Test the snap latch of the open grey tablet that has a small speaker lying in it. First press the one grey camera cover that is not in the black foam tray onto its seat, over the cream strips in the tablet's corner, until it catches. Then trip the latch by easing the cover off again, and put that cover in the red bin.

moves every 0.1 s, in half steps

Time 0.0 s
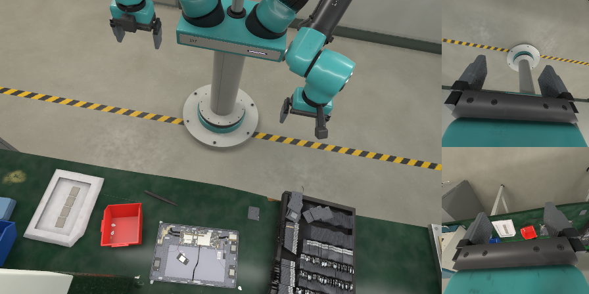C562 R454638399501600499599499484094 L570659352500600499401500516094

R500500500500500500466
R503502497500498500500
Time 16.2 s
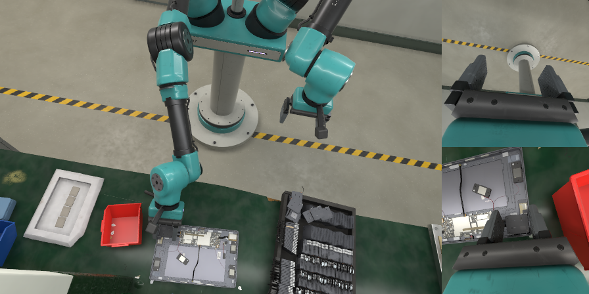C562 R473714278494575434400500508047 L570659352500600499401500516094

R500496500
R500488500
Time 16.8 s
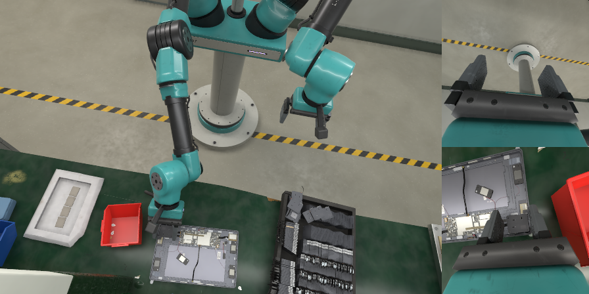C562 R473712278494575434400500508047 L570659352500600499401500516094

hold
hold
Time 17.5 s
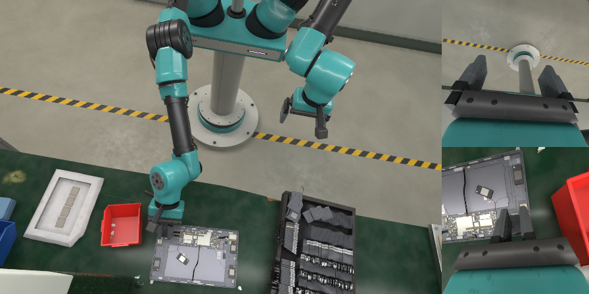C562 R473712278494574433400500508018 L570659352500600499401500516094

R500514500
R500516500
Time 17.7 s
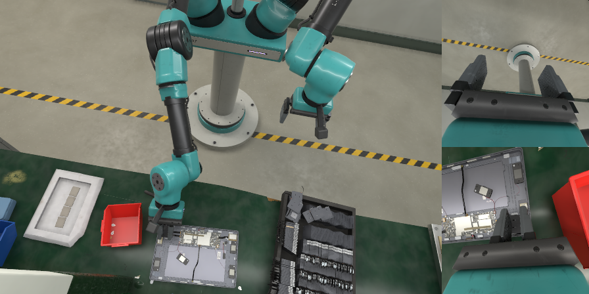C562 R474713278494574433400499508018 L570659352500600499401500516094

R498518501
R498522501
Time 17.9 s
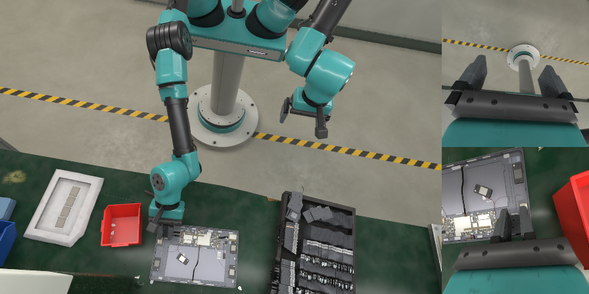C562 R474713278494574433400500508018 L570659352500600499401500516094

R499526503
R498526501
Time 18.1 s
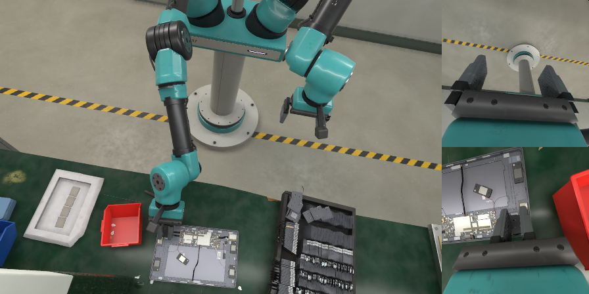C562 R474713278494574433400500508018 L570659352500600499401500516094

hold
hold
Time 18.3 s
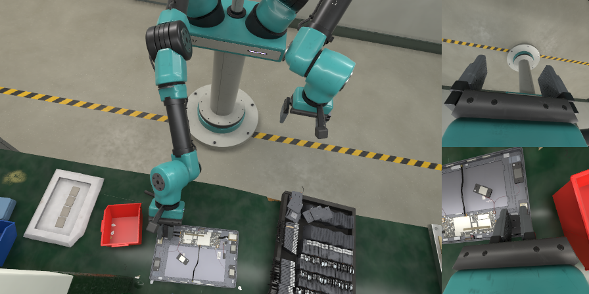C562 R474713278494574433400500508018 L570659352500600499401500516094

R498512501
R498502501
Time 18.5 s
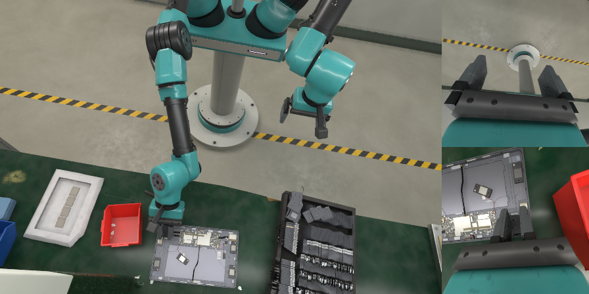C562 R474713278494574433400500508018 L570659352500600499401500516094

R497496497
R494494496502500499535
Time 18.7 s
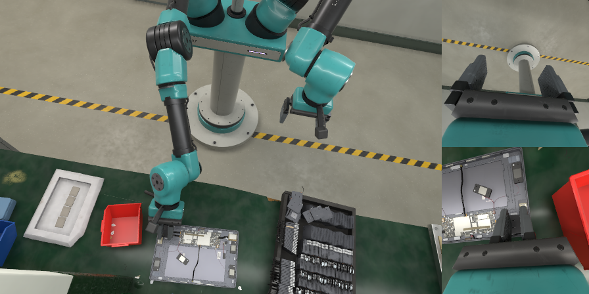C562 R473713278494574433400500508018 L570659352500600499401500516094

hold
hold
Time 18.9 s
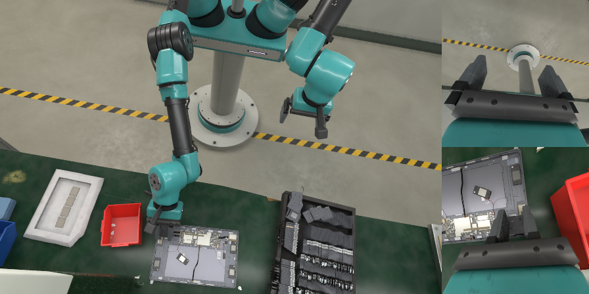C562 R473713278495575434400500508031 L570659352500600499401500516094

hold
hold
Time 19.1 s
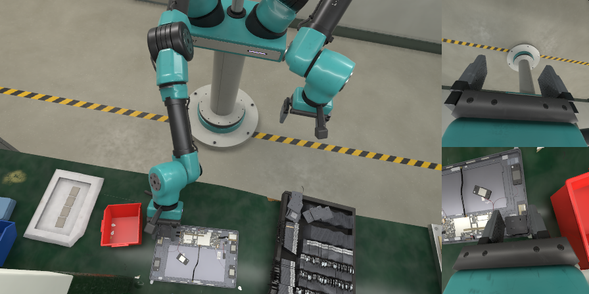C562 R473713278495575434400500508049 L570659352500600499401500516094

hold
hold
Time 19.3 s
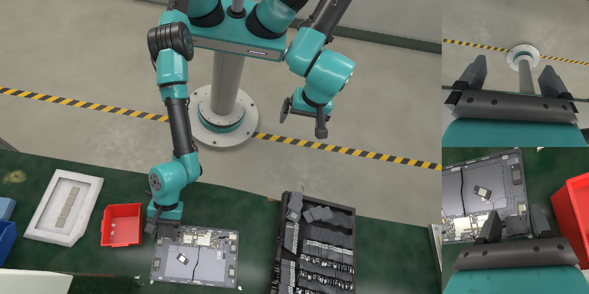C562 R473713278495575434400500508053 L570659352500600499401500516094

R499504498
R499510498
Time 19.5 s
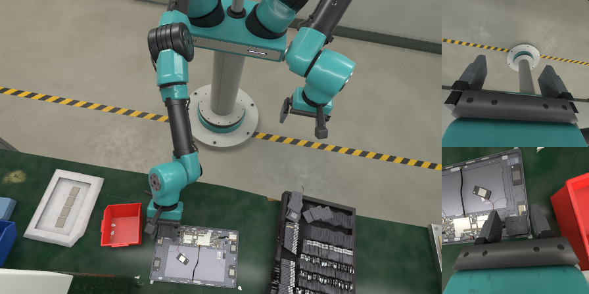C562 R473713277495575434400500508053 L570659352500600499401500516094

R500510500
hold
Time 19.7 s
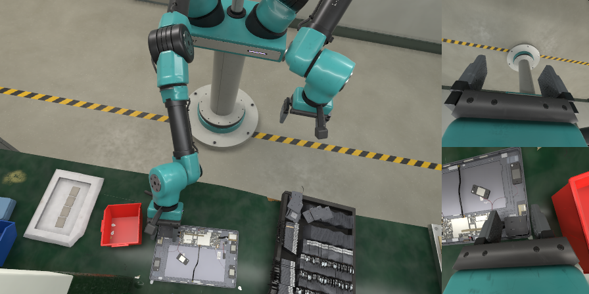C562 R473714278495575434400500508053 L570659352500600499401500516094

hold
R500500500500502500490
hold
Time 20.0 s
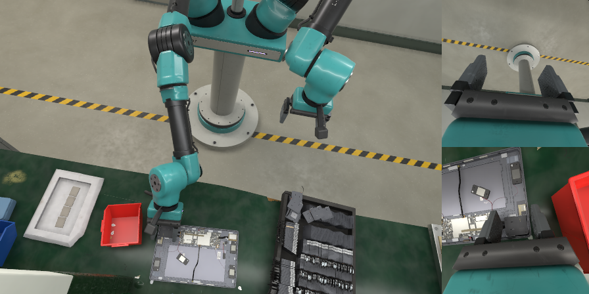C562 R473714278494575434400500509049 L570659352500600499401500516094

hold
hold
hold
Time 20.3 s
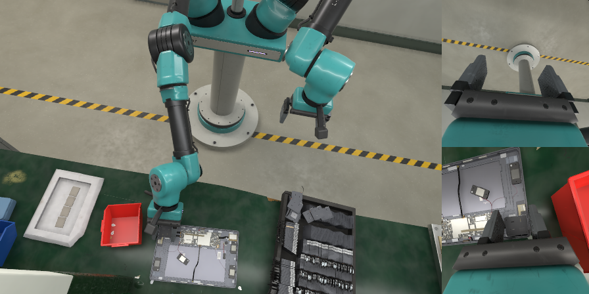C562 R473714278494575434400500509046 L570659352500600499401500516094

R500500500499500494500
R498498501497500488500
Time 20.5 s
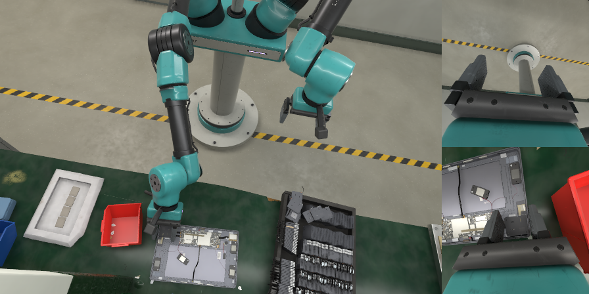C562 R473714278495575433400502509046 L570659352500600499401500516094

R498498501499500487500
R498498501500500489506
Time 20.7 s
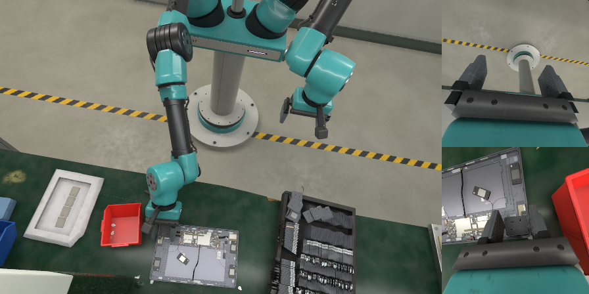C562 R472714278499574433401507509046 L570659352500600499401500516094

R500498500500500491500
hold
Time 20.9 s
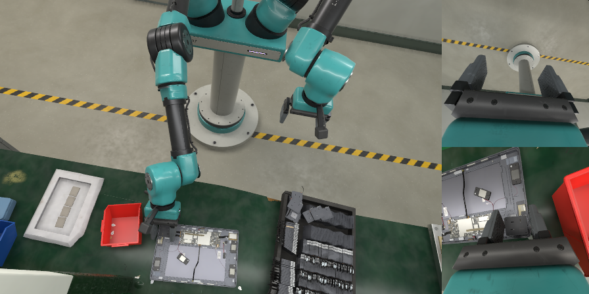C562 R472714278501574433401510509046 L570659352500600499401500516094

hold
hold
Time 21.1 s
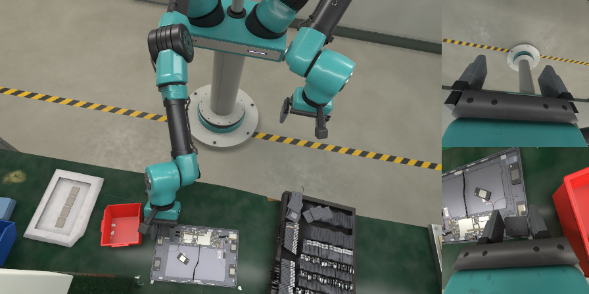C562 R472714278502574433401510509046 L570659352500600499401500516094

hold
hold
R500500500500498500510
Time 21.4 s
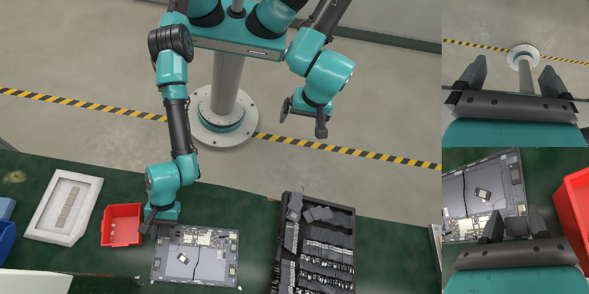C562 R472714278502574433401510509046 L570659352500600499401500516094

R500500500500498500504
R500498500499500503500
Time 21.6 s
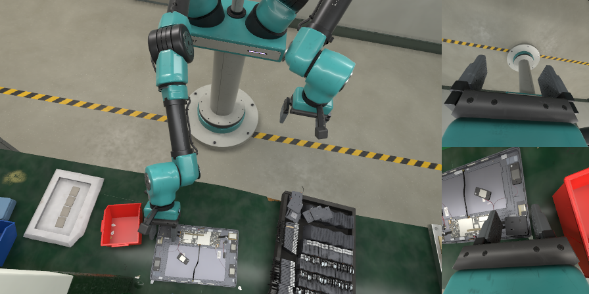C562 R472714278502574433401510508051 L570659352500600499401500516094

R501494502500500509500
R503494503502500514500
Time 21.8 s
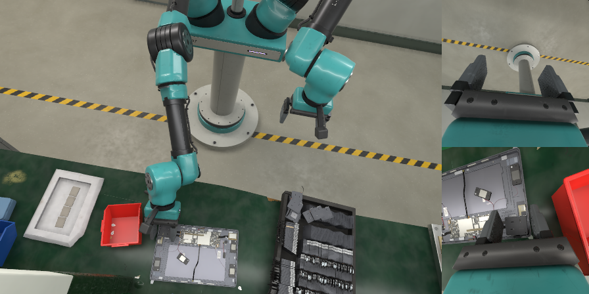C562 R472713278500574433401507508050 L570659352500600499401500516094

R509496500502500519500
R509500500500500515500
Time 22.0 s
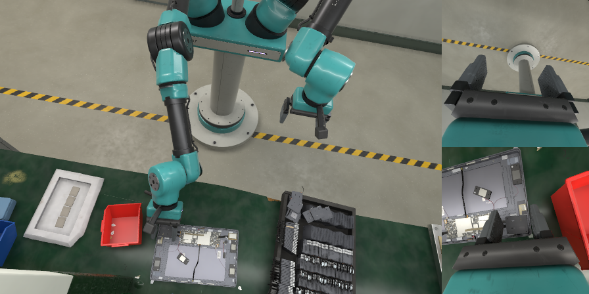C562 R473713278494575434400500509050 L570659352500600499401500516094

R507504501500500509500
R503508501
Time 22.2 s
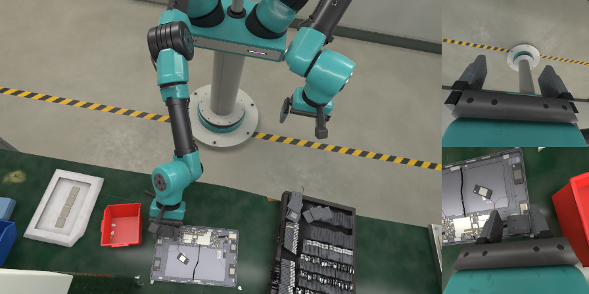C562 R474713278492574434400496509050 L570659352500600499401500516094

R500508500
hold
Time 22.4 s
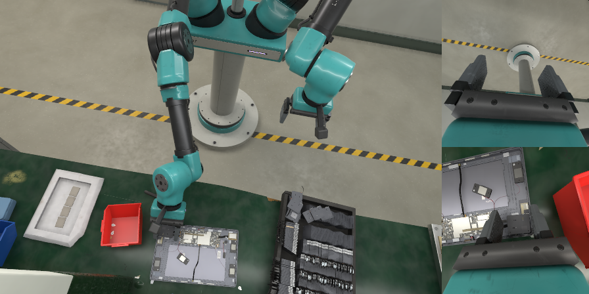C562 R474714278491574434400496509050 L570659352500600499401500516094

hold
R500500500500500500487
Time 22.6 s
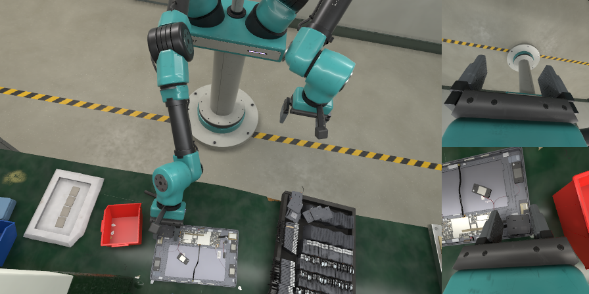C562 R474714278491574434400496509050 L570659352500600499401500516094

hold
hold
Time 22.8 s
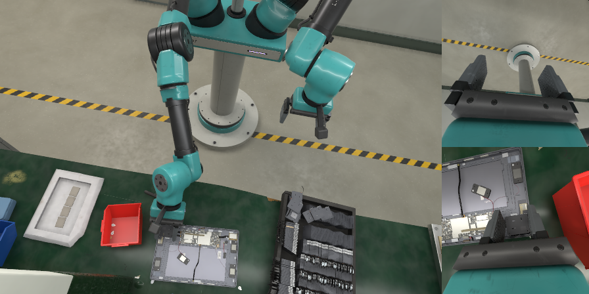C562 R474714278491574434400496509041 L570659352500600499401500516094

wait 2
R500498500500500500494
R500494500
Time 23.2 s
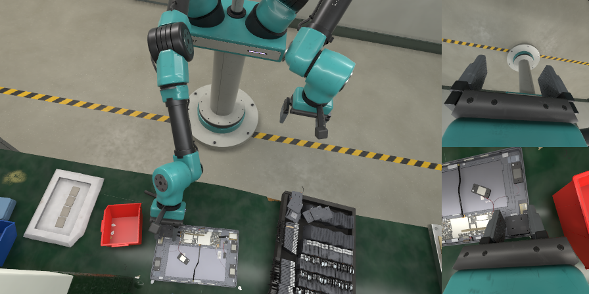C562 R474714278491574434400496509041 L570659352500600499401500516094

R500488500
R500484500
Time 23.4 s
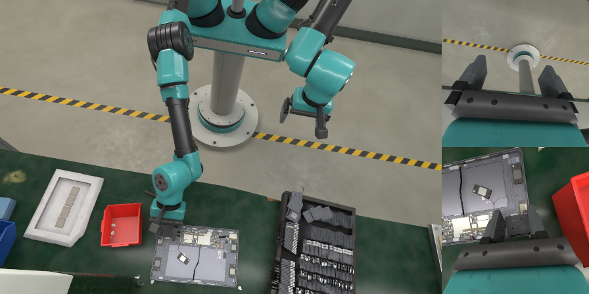C562 R474713278491574434400496509041 L570659352500600499401500516094

R500480500
R500480500
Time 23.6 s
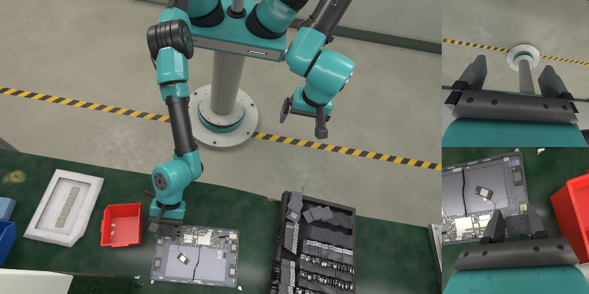C562 R474710278491574434400496509041 L570659352500600499401500516094

R501488502
hold
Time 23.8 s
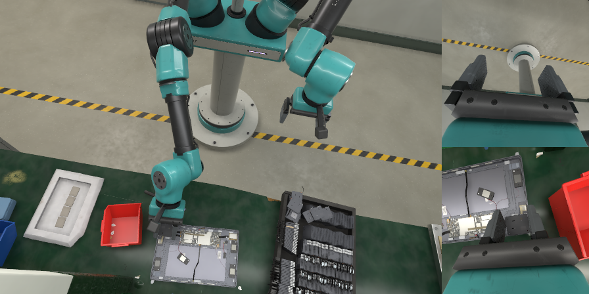C562 R474709278491574434400496509041 L570659352500600499401500516094

R502500499
hold
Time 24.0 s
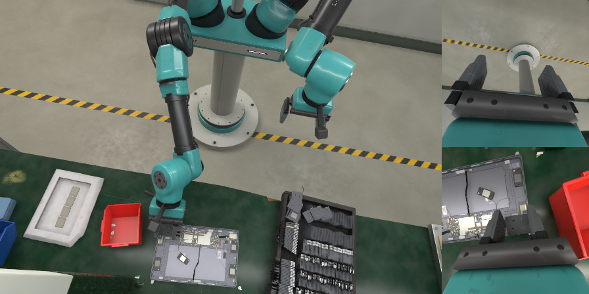C562 R474709278491574434400496509041 L570659352500600499401500516094

hold
R496490502
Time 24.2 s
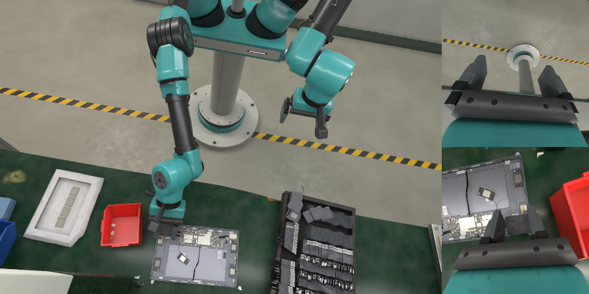C562 R474709278491574434400496509041 L570659352500600499401500516094

R490478502
R479456503499498498500
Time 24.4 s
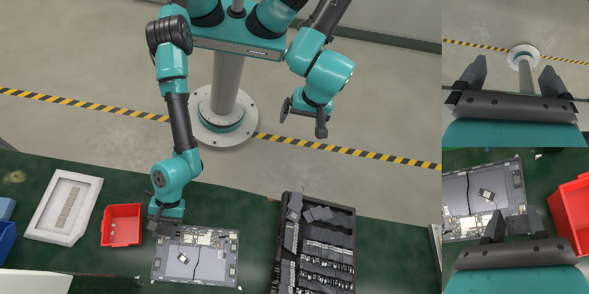C562 R473707278491574434400496509041 L570659352500600499401500516094

R468438506499496498500
R448430512499494498500
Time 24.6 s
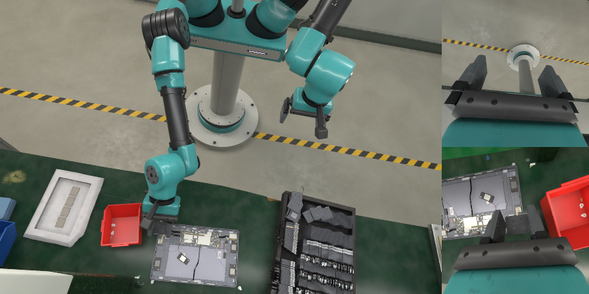C562 R470700279493574433400497507041 L570659352500600499401500516094

R433434517498492496500
R417452520498492496500
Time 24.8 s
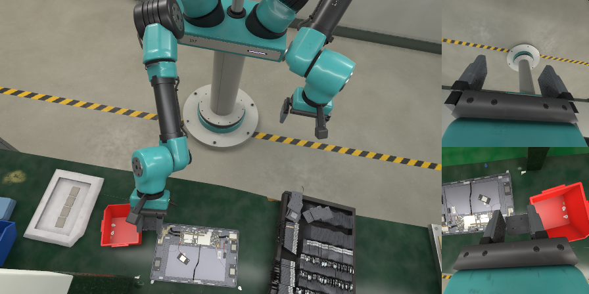C562 R462692281496573432400498504041 L570659352500600499401500516094

R412480519498492496500
R420522518499494498500
